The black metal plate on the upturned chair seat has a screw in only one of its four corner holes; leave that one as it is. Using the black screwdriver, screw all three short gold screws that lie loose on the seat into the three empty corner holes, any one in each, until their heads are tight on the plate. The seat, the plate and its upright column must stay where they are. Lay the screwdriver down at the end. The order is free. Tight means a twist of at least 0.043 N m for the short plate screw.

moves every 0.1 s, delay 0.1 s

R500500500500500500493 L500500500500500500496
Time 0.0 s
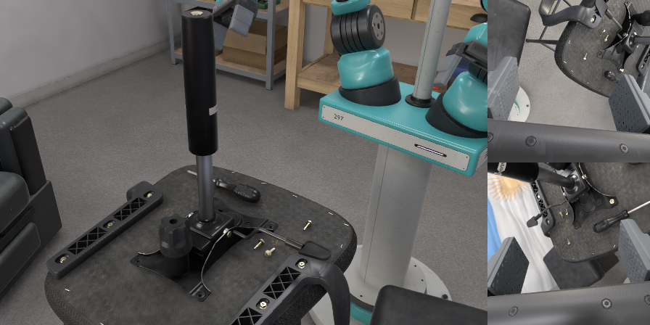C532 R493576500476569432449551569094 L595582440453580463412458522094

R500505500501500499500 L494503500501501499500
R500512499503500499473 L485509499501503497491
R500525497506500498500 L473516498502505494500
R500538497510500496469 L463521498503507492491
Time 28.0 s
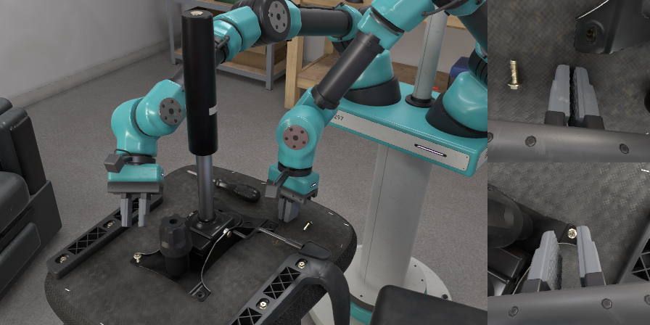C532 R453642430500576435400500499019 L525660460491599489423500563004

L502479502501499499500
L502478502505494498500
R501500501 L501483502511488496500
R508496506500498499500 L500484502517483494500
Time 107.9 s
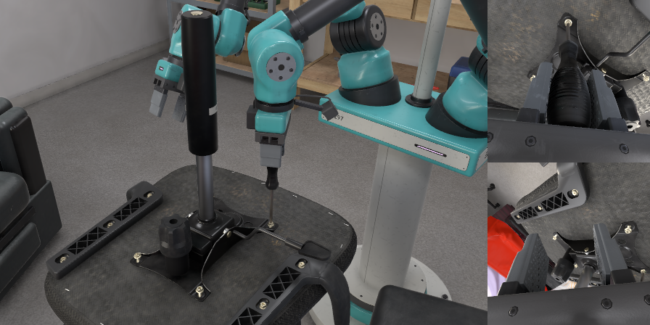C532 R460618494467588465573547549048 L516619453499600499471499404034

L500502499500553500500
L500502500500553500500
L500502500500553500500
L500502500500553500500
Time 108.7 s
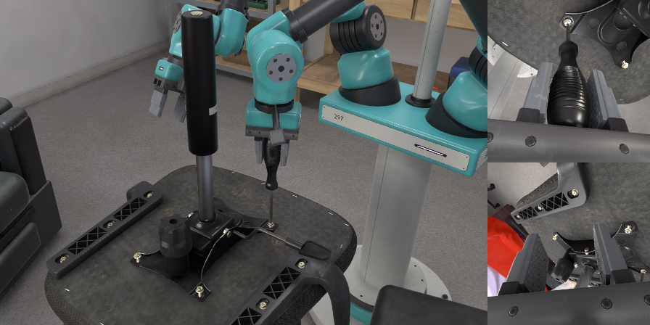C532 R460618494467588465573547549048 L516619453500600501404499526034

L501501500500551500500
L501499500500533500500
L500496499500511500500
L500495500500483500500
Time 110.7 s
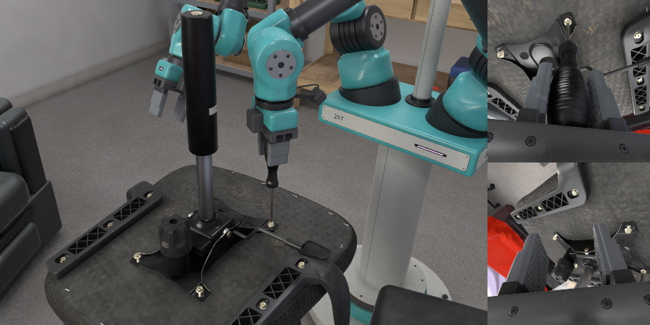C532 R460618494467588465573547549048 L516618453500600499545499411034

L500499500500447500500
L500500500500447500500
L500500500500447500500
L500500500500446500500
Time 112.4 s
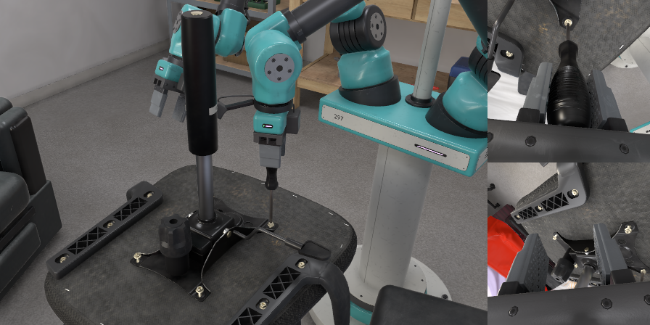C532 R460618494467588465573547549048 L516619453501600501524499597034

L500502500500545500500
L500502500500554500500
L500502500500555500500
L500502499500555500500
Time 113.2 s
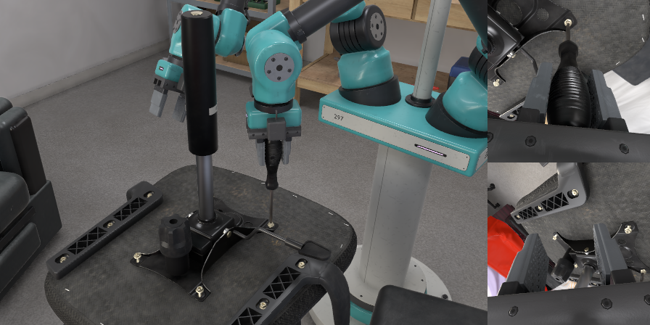C532 R460618494467588465573547549048 L516619453501600499600499500034

L500502500500555500500
L500502500500556500500
L500502500500554500500
L500502500500553500500
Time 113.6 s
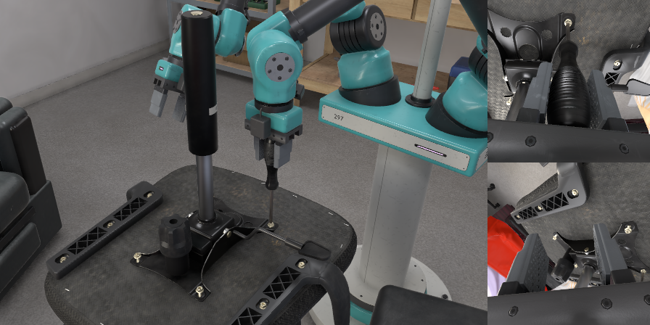C532 R460618494467588465573547549048 L516619453500600499569499428034

L500502500500553500500
L500502500500552500500
L500502500500553500500
L500502500500553500500
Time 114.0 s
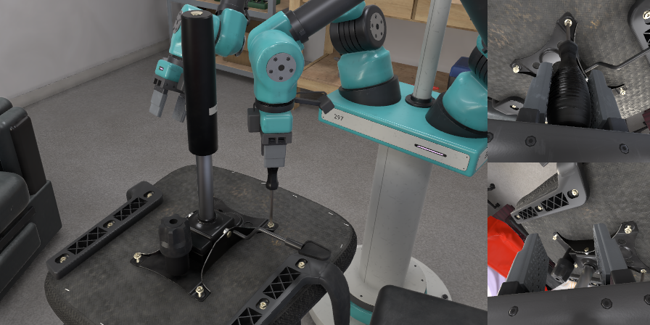C532 R460618494467588465573547549048 L516619453499600499499499400034

L500502500500553500500
L500502500500553500500
L500502500500552500500
L500502500500553500500
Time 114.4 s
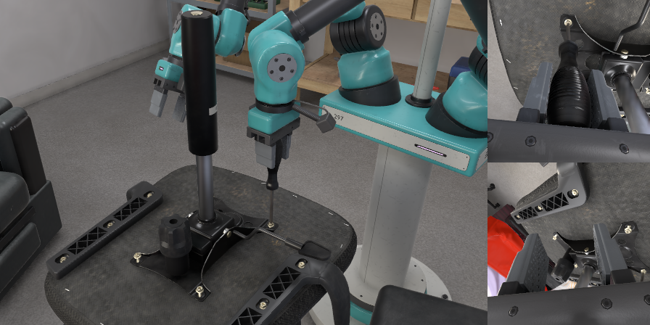C532 R460618494467588465573547549048 L516619453499600500430499429034

L500502500500553500500
L500502500500552500500
L500502500500552500500
L500502500500552500500
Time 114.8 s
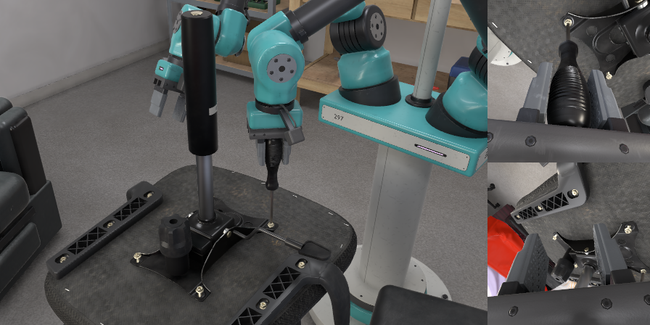C532 R460618494467588465573547549048 L516619453499600501400499499034

L500502500500553500500
L500501500500551500500
L500499499500534500500
L500496499500511500500
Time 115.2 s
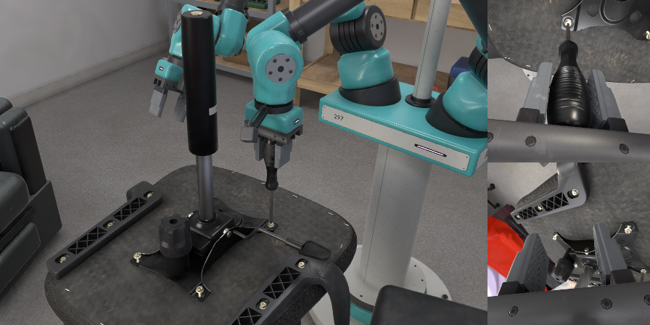C532 R460618494467588465573547549048 L516619453500600501426499567034

L500495500500483500500
L500497500500461500500
L500499500500452500500
L500500500499449500500
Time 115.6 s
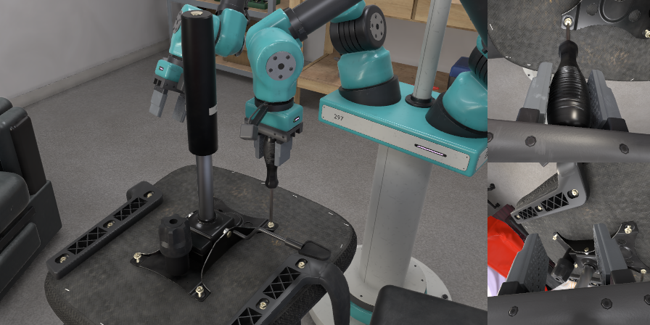C532 R460618494467588465573547549048 L516618453500600501416499553034

L500500500499448500500
L500500500500449500500
L500500500500449500500
L500500500500449500500
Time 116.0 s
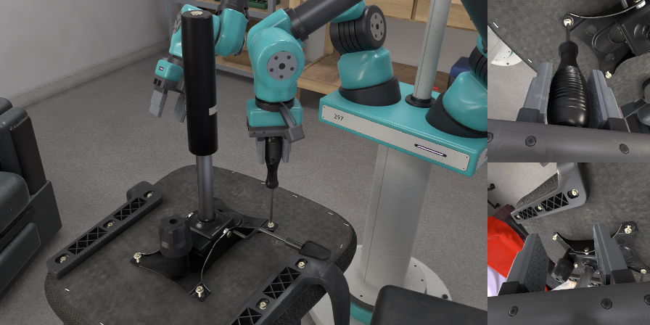C532 R460618494467588465573547549048 L516618453499600501402499479034

L500500500500449500500
L500499500499449500500
L500500500499449500500
L500500500500449500500
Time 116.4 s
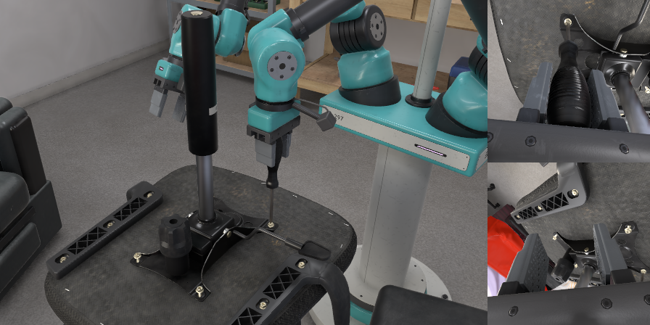C532 R460618494467588465573547549048 L516618453499600500444499417034

L500500500500449500500
L500499500500449500500
L500499500500449500500
L500500500500449500500
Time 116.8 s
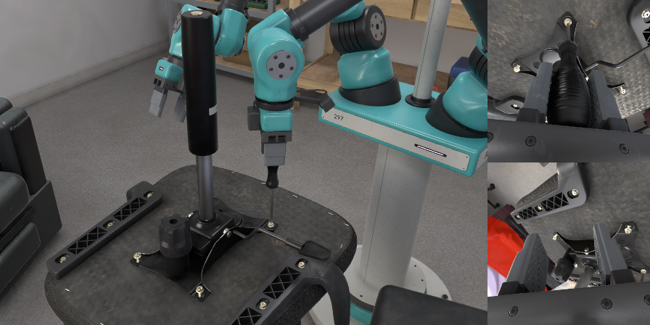C532 R460618494467588465573547549048 L516618453499600499518499402034

L500500500500448500500
L500500500499447500500
L500500500499446500500
L500500500500446500500
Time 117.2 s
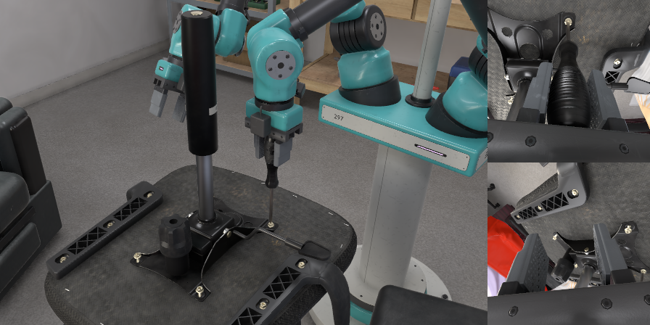C532 R460618494467588465573547549048 L516618453500600499582499442034

L500499500500447500500
L500499500500447500500
L500500500500446500500
L500500500500446500500
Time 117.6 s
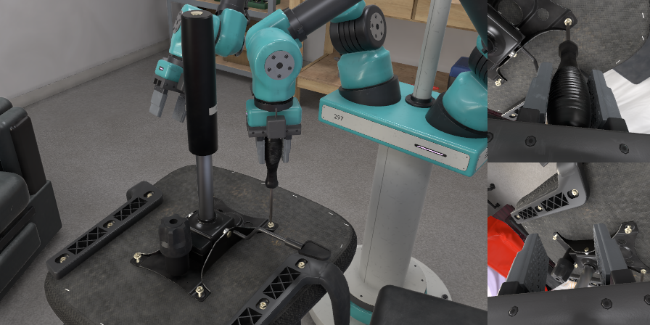C532 R460618494467588465573547549048 L516618453501600500598499519034

L500500500499446500500
L500499500499446500500
L500500500500448500500
L500502500500465500500
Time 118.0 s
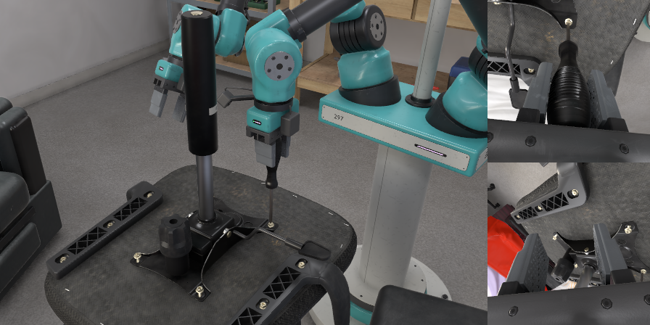C532 R460618494467588465573547549048 L516618453501600500554499584034

L500505500500486500500
L500504500
L500502500
hold
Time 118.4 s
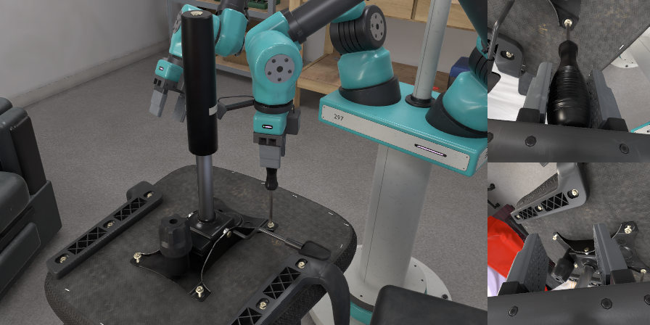C532 R460618494467588465573547549048 L516619453501600501525499597034

hold
L500502500500522500500
L500502500500545500500
L500502500500554500500
L500502500500555500500
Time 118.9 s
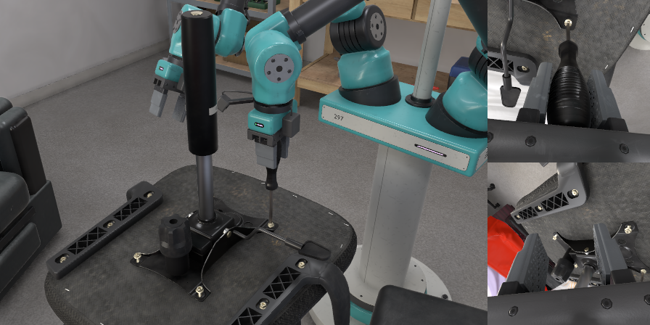C532 R460618494467588465573547549048 L516619453501600500562499579034

L500502500500555500500
L500502500500556500500
L500502500500556500500
L500502499500555500500
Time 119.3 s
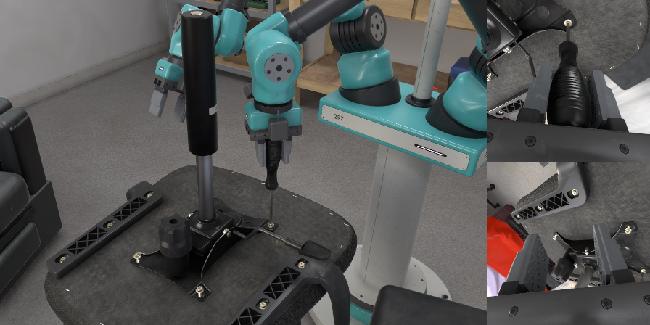C532 R460618494467588465573547549048 L516619453501600499600499510034

L500502499500555500500
L500502500500555500500
L500502500500556500500
L500502500500554500500
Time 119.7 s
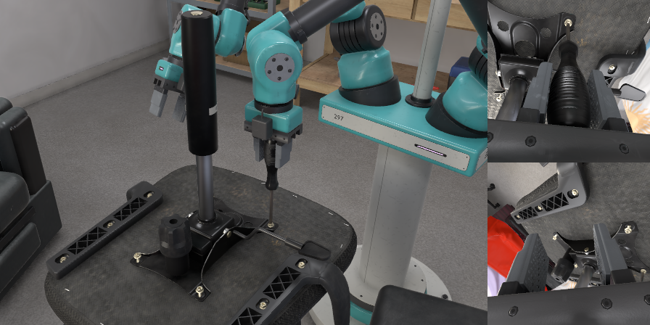C532 R460618494467588465573547549048 L516620453500600499576499436034

L500502500500554500500
L500502500500553500500
L500502500500553500500
L500502500500552500500
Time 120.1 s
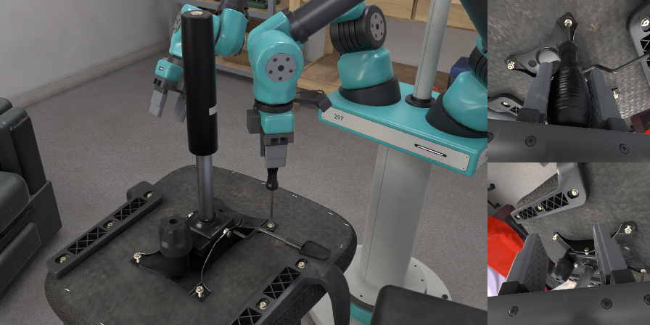C532 R460618494467588465573547549048 L516620453499600499509499400034

L500502500500553500500
L500502499500552500500
L500502500500553500500
L500502500500553500500
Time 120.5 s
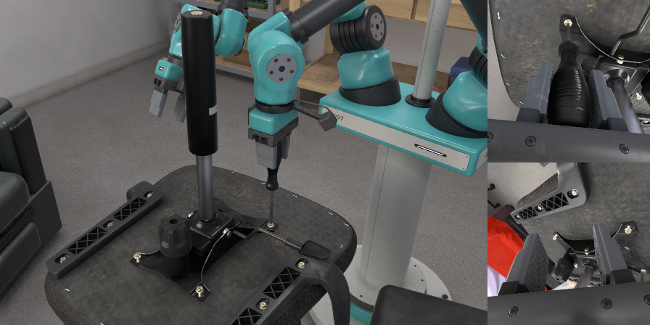C532 R460618494467588465573547549048 L516620453499600500437499422034

L500502500500553500500
L500502500501553500500
L500502500500553500500
L500502500500552500500
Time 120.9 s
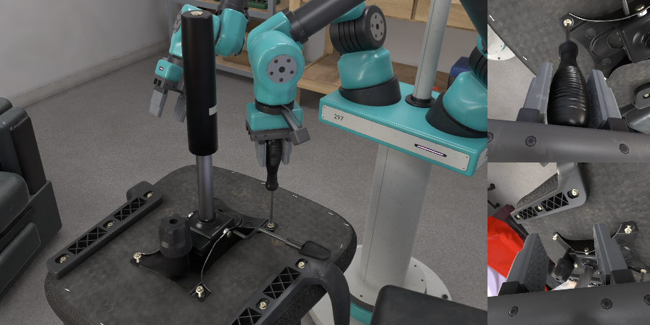C532 R460618494467588465573547549048 L516620453499600501401499488034

L500502500500553500500
L500502500500553500500
L500501500500551500500
L500499500500533500500
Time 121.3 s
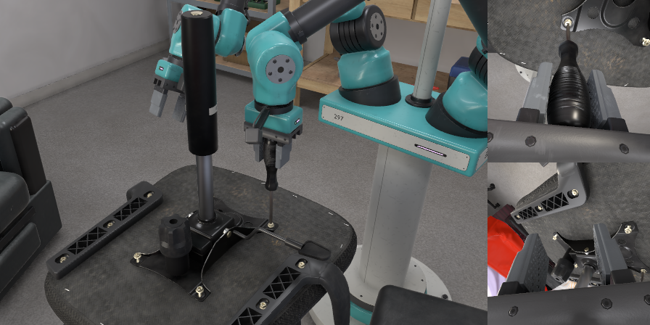C532 R460618494467588465573547549048 L516620453500600501421499561034

L501496500500511500500
L501495500500483500500
L500497500500461500500
L499499500500451500500
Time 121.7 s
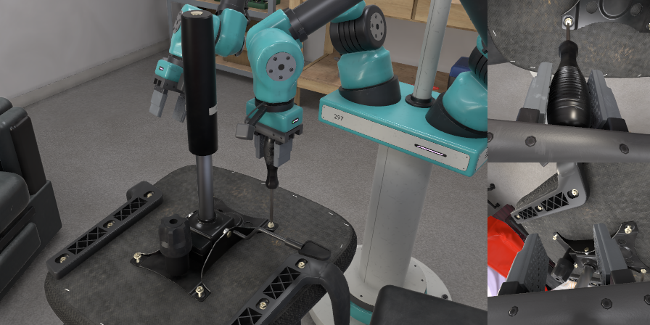C532 R460618494467588465573547549048 L516618453500600501421499561034

L500500500499449500500
L500500499499449500500
L500500500500449500500
L500500500500448500500
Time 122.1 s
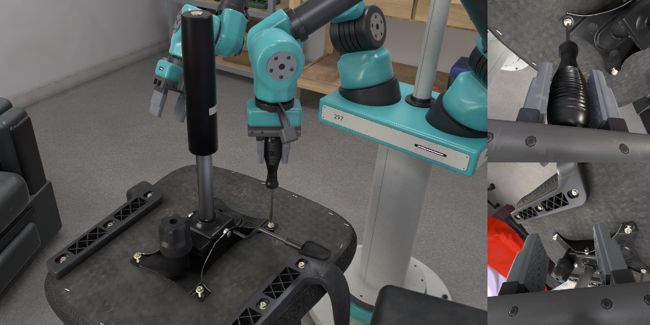C532 R460618494467588465573547549048 L516618453499600501401499489034

L500500500499449500500
L500499500499449500500
L500499500500449500500
L500500500500448500500
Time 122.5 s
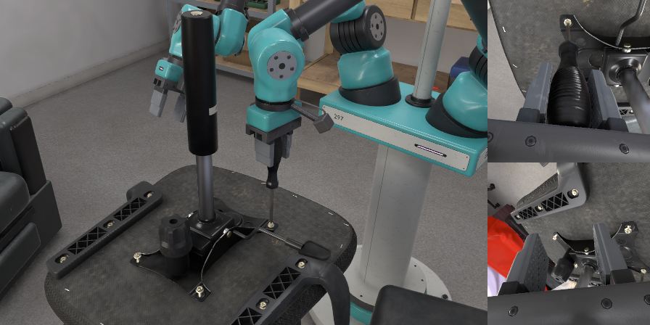C532 R460618494467588465573547549048 L516618453499600499436499423034

L500500500500449500500
L500500500500449500500
L500500500500448500500
L500500500499449500500
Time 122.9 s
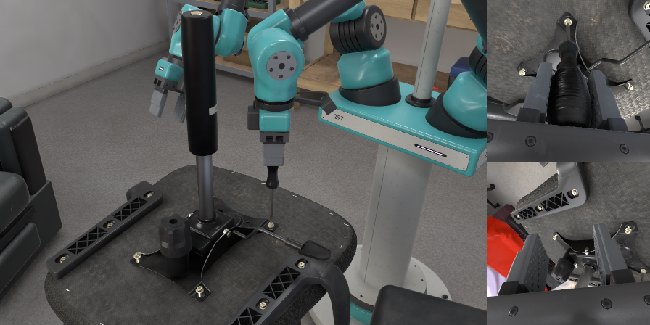C532 R460618494467588465573547549048 L516619453499600499508499400034

L500499500499449500500
L500499500500449500500
L500500500500447500500
L500500500500446500500
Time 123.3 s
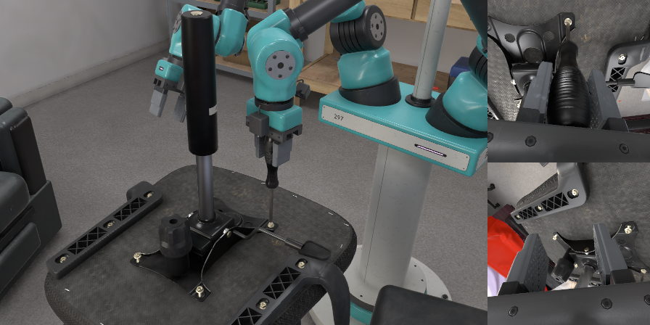C532 R460618494467588465573547549048 L516618453500600499576499434034

L500500500500447500500
L500500500499446500500
L500500500499446500500
L500499500500446500500
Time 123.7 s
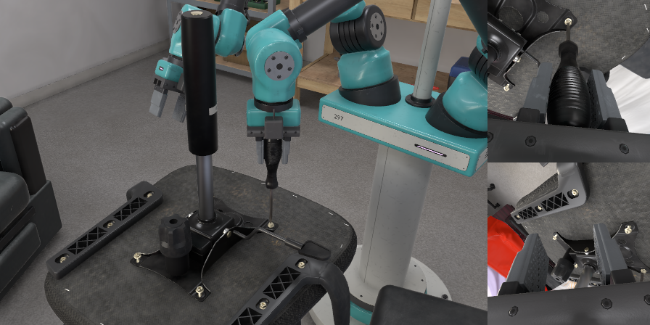C532 R460618494467588465573547549048 L516619453501600499600499509034

L500499500500447500500
L500500500500447500500
L500500500499446500500
L500500500499448500500
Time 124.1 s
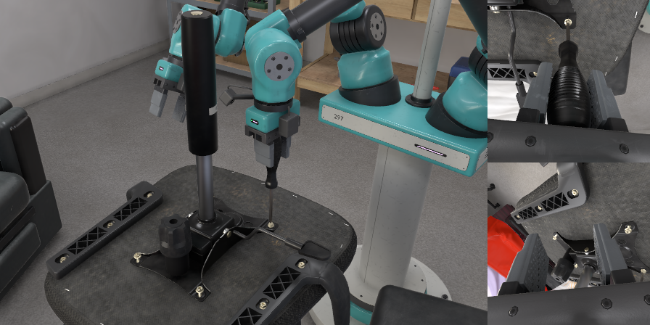C532 R460618494467588465573547549048 L516619453501600500562499578034

L500502501500465500500
L500504500500486500500
L500504500500497500500
hold
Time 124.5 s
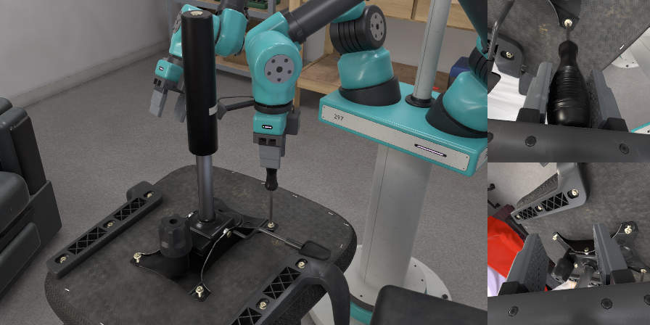C532 R460618494467588465573547549048 L516620453501600501525499597034

hold
L500502500500523500500
L500502500500545500500
L500502500500554500500
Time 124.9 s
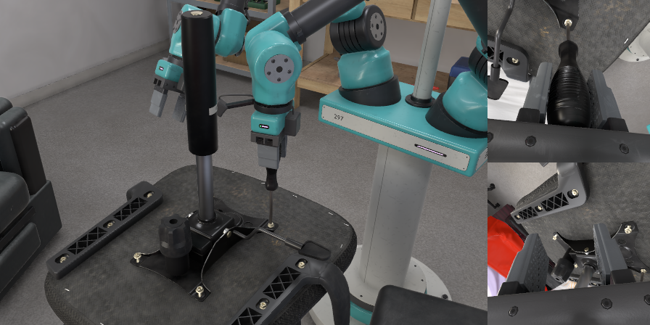C532 R460618494467588465573547549048 L516620453501600500545499589034

L500502499500555500500
L500502499500556500500
L500502500500555500500
L500502500500555500500
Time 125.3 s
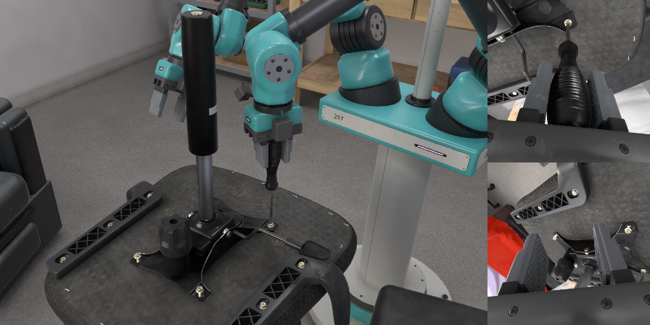C532 R460618494467588465573547549048 L516620453501600500596499529034

L500502500500555500500
L500502499500554500500
L500502500500555500500
L500502500500555500500
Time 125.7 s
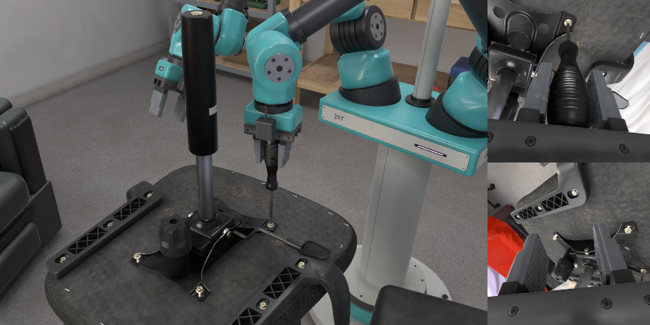C532 R460618494467588465573547549048 L516620453501600499588499452034

L500502500500555500500
L500502499500553500500
L500502499500553500500
L500502500500553500500
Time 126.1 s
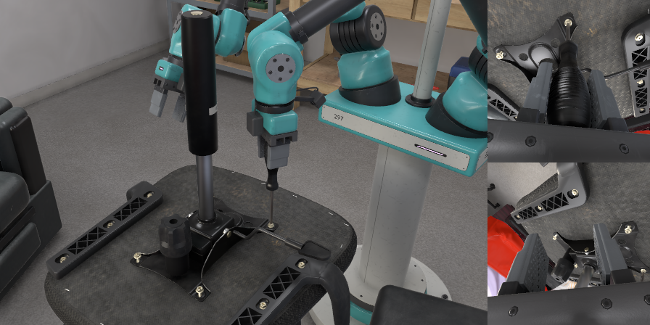C532 R460618494467588465573547549048 L516620453500600499528499404034

L500502500500553500500
L500502500500552500500
L500502500500552500500
L500502500500552500500
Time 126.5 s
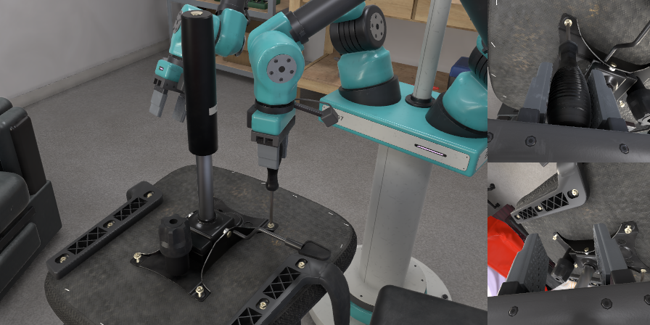C532 R460618494467588465573547549048 L516620453499600500453499412034

L500502500500553500500
L500502500500552500500
L500502500500553500500
L500502500500553500500
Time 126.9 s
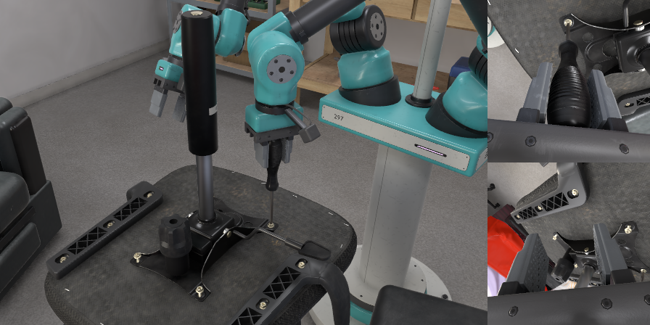C532 R460618494467588465573547549048 L516620453499600500405499470034

L500502500500553500500
L500502500500552500500
L500502500500552500500
L500501500501551500500
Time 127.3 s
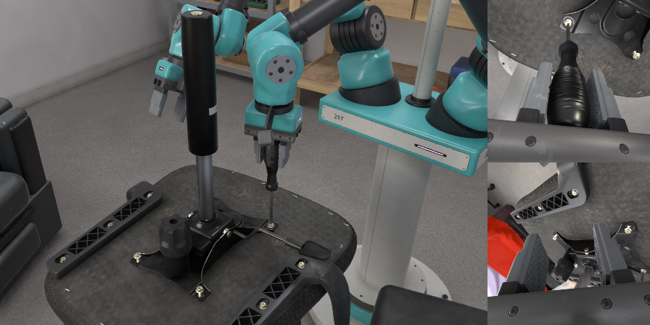C532 R460618494467588465573547549048 L516620453500600501410500544034

L500499499500534500500
L500496500500511501500
L500495500500483501500
L500497500500461500500
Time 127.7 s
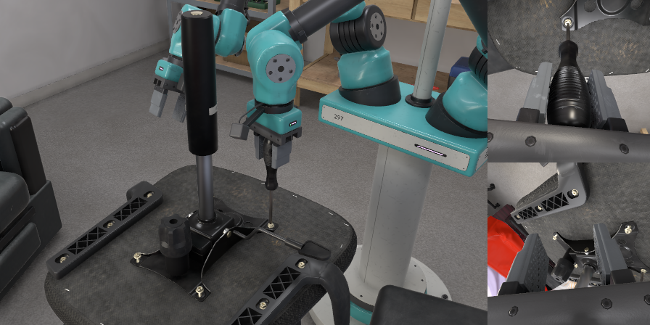C532 R460618494467588465573547549048 L516619453500600501431499573034

L500499500500451499500
L500500500500449500500
L500500500499449500500
L500500500499449500500
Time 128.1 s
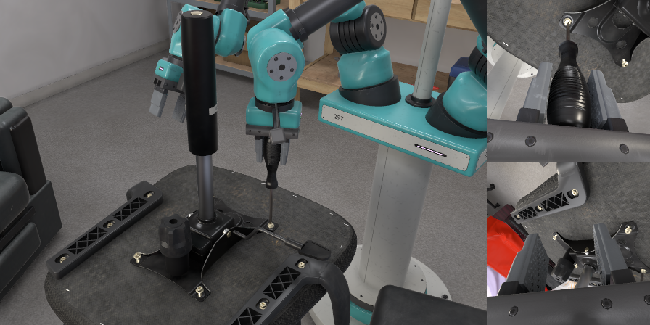C532 R460618494467588465573547549048 L516619453499600501400499508034

L500500500500449500500
L500500500500449500500
L500499500500449500500
L500499500500449500500
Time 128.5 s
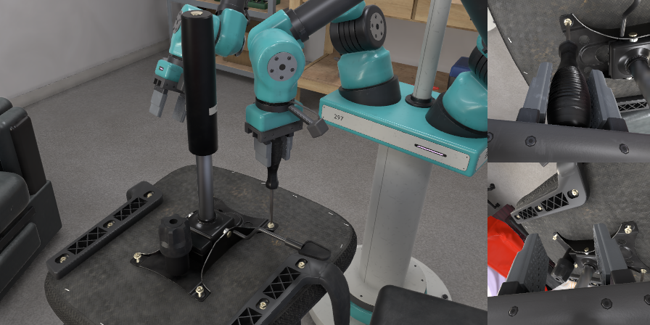C532 R460618494467588465573547549048 L516619453499600500422499437034

L500500499500449500500
L500500500500448500500
L500500500500449500500
L500499500499449500500
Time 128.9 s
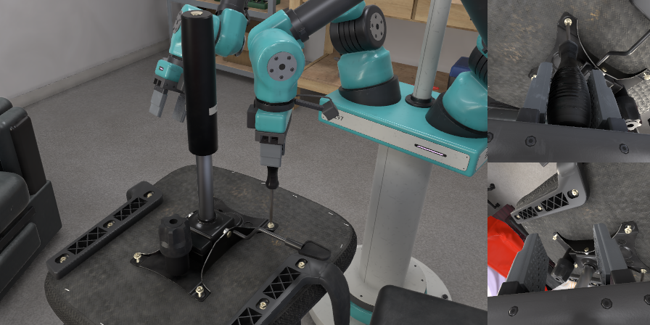C532 R460618494467588465573547549048 L516619453499600500489499401034

L500500500499449500500
L500500500500448500500
L500500500500448500500
L500499500500446500500
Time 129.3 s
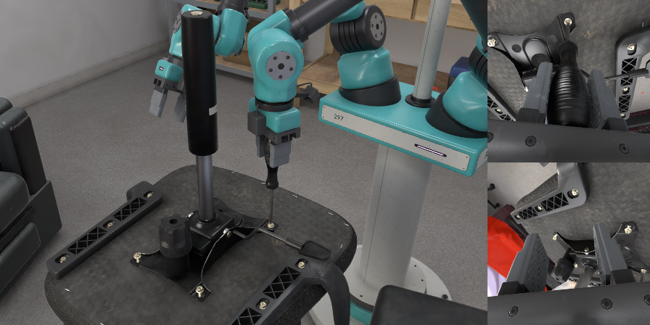C532 R460618494467588465573547549048 L516619453500600499561499421034

L500499500500447500500
L500500500500447500500
L500500500500446500500
L500500500499447500500
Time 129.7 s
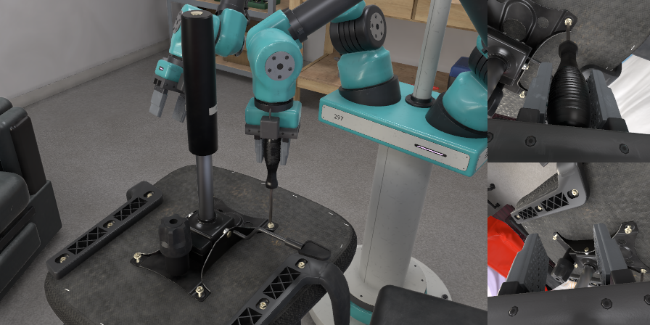C532 R460618494467588465573547549048 L516619453501600499599499490034

L500500500499447500500
L500500500500446500500
L500499500500447500500
L500499500500447500500
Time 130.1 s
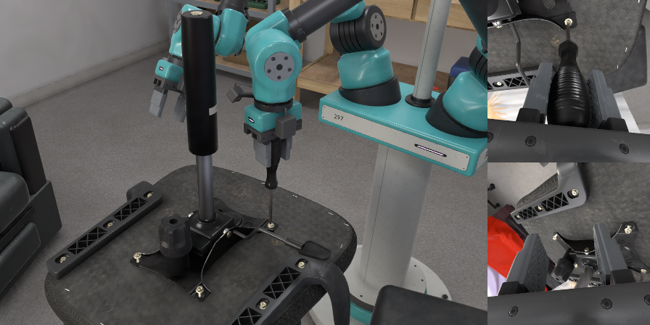C532 R460618494467588465573547549048 L516619453501600500577499564034

L500500501500447500500
L500502500500464500500
L500505500499485500500
hold
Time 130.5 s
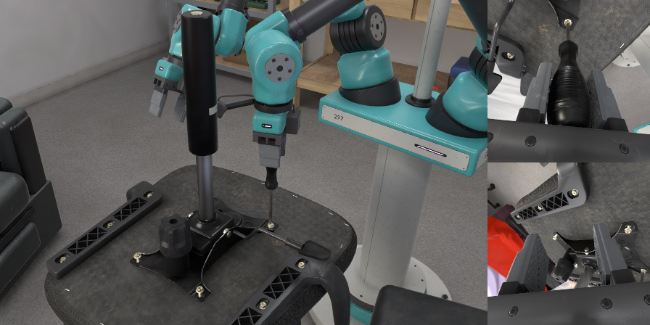C532 R460618494467588465573547549048 L516619453501600501525499597034

L500502500
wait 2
L500502500500523500500
L500502500500545500500
L500502500500554500500
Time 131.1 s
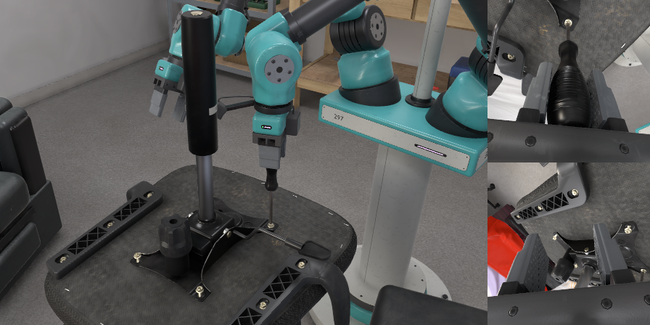C532 R460618494467588465573547549048 L516620453501600500537499593034

L500502500500555500500
L500502499500554500500
L500502499500554500500
L500502499500555500500
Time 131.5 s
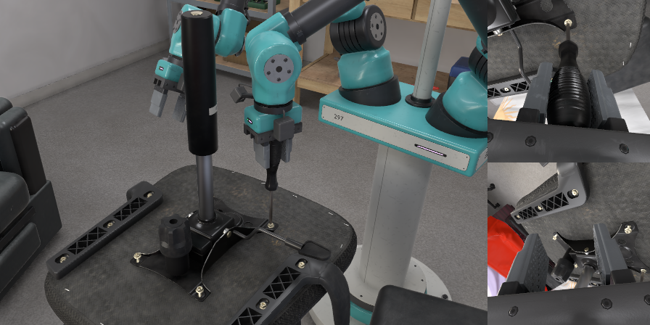C532 R460618494467588465573547549048 L516620453501600500592499539034

L500502500500556500500
L500502500500554500500
L500502500500554500500
L500502500500555500500
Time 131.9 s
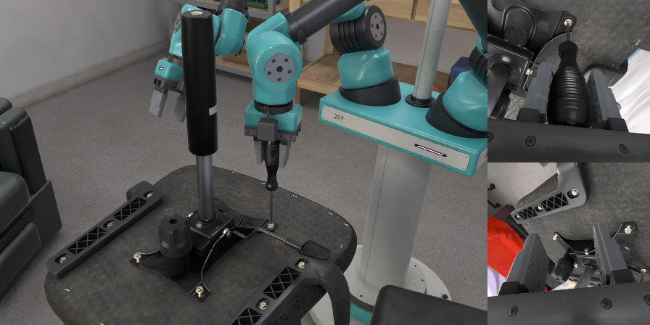C532 R460618494467588465573547549048 L516620453501600499592499461034

L500502500500554500500
L500502500500553500500
L500502500500553500500
L500502500500552500500
